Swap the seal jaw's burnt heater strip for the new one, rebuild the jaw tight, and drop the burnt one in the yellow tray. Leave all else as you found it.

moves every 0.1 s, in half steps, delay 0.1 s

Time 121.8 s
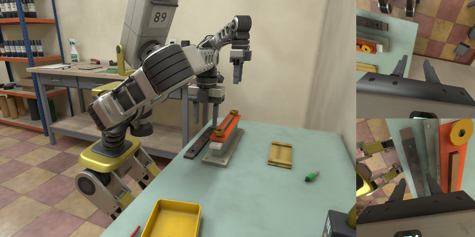C520 R519571437500600500591500458053e491514371 L556545488500600500544500590042e537514553

R500548500
R500550500
R500542500
R500528500
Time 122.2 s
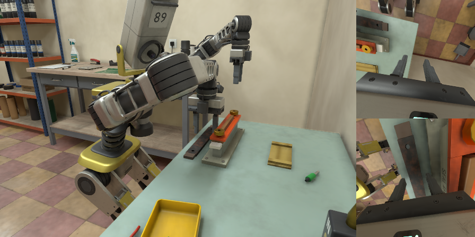C520 R519579437500600500591500458053e493518370 L556545488500600500544500590042e537514553

R500514500
hold
hold
R500500500500500500460
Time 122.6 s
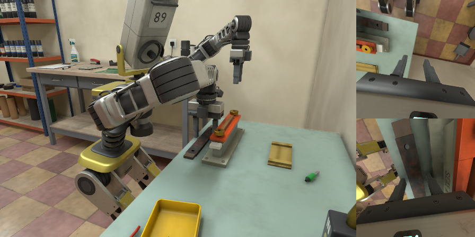C520 R519583437500600500591500458053e494520370 L556545488500600500544500590042e537514553

R500500500500500500460
R500500500500500500460
R500500500500500500490
R500500500500500500490
R500500500500500500490
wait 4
R500484500e493486503
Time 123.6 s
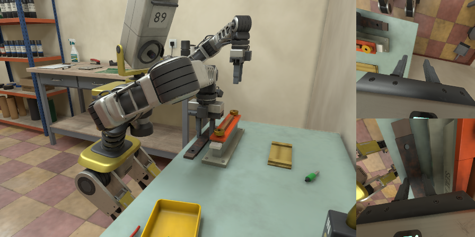C520 R519583437500600500591500458033e494520370 L556545488500600500544500590042e537514553

R500464498
R499434494
R496412483
R489408457500498500500
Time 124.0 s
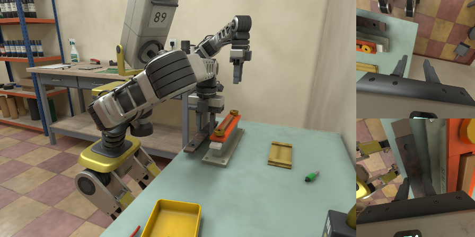C520 R519576437500600500591500458033e492516370 L556545488500600500544500590042e537514553

R483418431500496500500
R477446409500496500500
R476472398498496502500e426522438
R475490394498494502500e423532440
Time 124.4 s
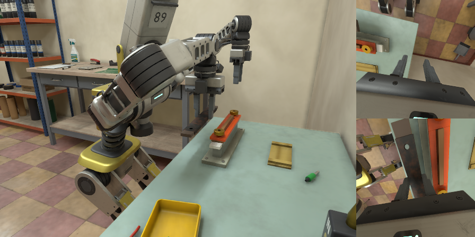C520 R516560426500600501591500459033e480515361 L556545488500600500544500590042e537514553

R473498393498494502500e422540444
R473502392500494500500e421544450
R475502392500494500500e423546458
R473500393e427544467
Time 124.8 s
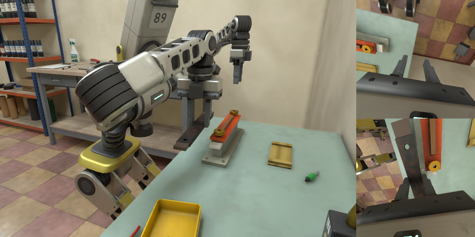C520 R510558401500600501593500464033e463523349 L556545488500600500544500590042e537514553

R475500394498496502500e430542474
R475500392498494502500
R475502392498494500500
R473502393498494500500e438526494
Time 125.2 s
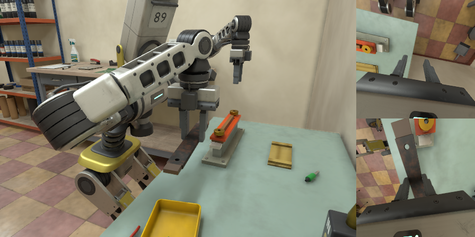C520 R504558378500600501594500467033e448532343 L556545488500600500544500590042e537514553

R473500393e434506502
R475498392498496500500e443498506
R475500392498494500500e456496506
R475500392498494502500e464496506
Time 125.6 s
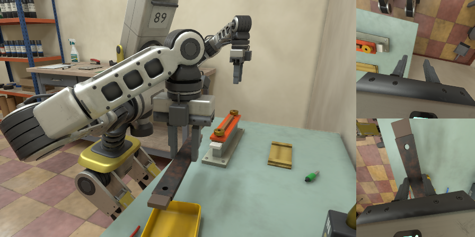C520 R498558356500600501596500471033e434536343 L556545488500600500544500590042e537514553

R475500392498494502500e474494506
R475500390e485494505
R475500390498496500500e493496503
R476504398498496500500e500502500
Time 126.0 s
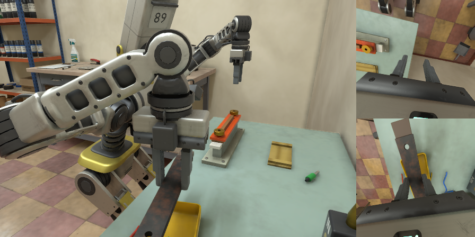C520 R492559333500600501597500475033e429535344 L556545488500600500544500590042e537514553

R479514411496496501500e505512497
R485528437e505518495
R492540463498498502500e499524496
R498546483e497530495
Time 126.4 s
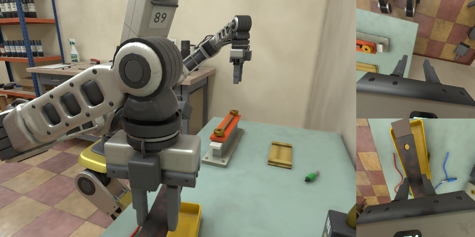C520 R488561316500600501597500478033e429538344 L556545488500600500544500590042e537514553

R501546496
R500538500
R500524500
R500512500
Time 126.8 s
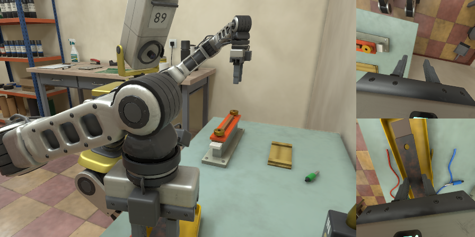C520 R487570313500600500598500478033e428543343 L556545488500600500544500590042e537514553

hold
hold
hold
R502512498
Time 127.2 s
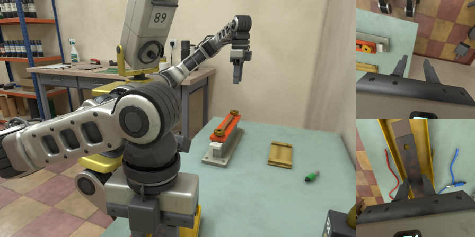C520 R487573313500600500598500478033e427544343 L556545488500600500544500590042e537514553

R506524499500502500500
R504536499
R502538500
R500530500
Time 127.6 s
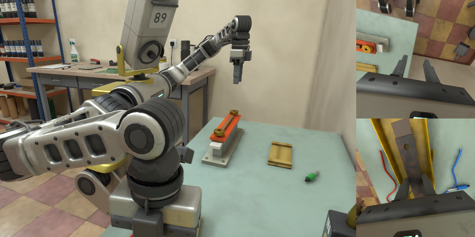C520 R488579313500600500597500477033e427546343 L556545488500600500544500590042e537514553

R500516500
R500506500
R500504500500500500513
hold
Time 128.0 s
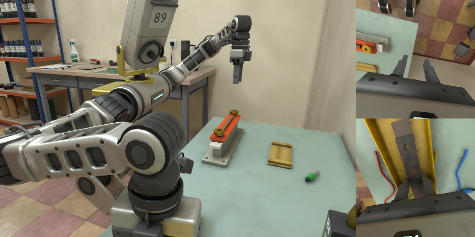C520 R488582313500600500597500477033e426547343 L556545488500600500544500590042e537514553

hold
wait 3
R500484500
R500466500
R500436500
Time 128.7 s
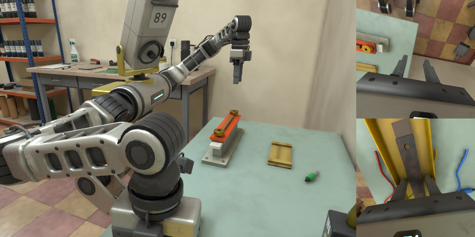C520 R488582313500600500597500477046e426547343 L556545488500600500544500590042e537514553

R500412500
R500406500
R502412500e519434508
R500420500e511426515
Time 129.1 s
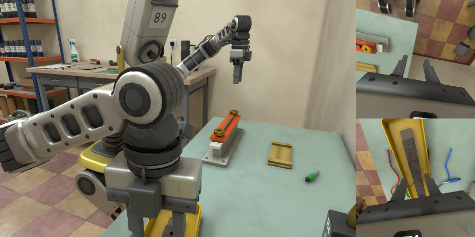C520 R488565313500600500597500477046e430540343 L556545488500600500544500590042e537514553

R498424500e508432518
R498448500e507452516
R500474500
hold
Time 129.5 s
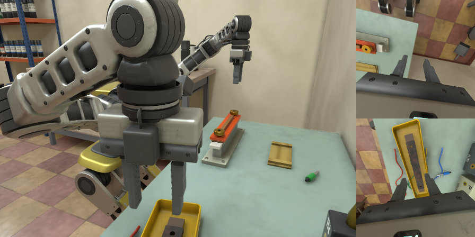C520 R488551313500600500597500477046e432526346 L556545488500600500544500590042e537514553

R500500500
hold
hold
hold
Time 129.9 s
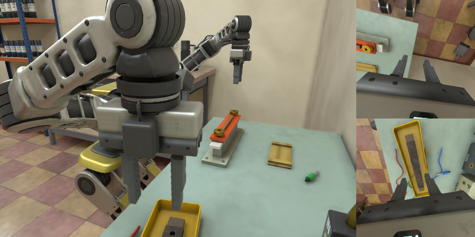C520 R488549313500600500597500477046e433525346 L556545488500600500544500590042e537514553

hold
hold
hold
hold
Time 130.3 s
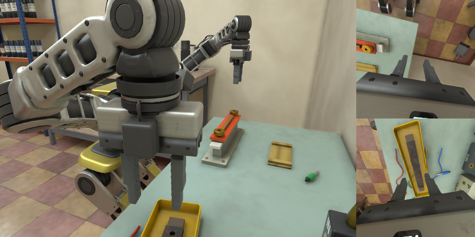C520 R488549313500600500597500477046e433525346 L556545488500600500544500590042e537514553

done
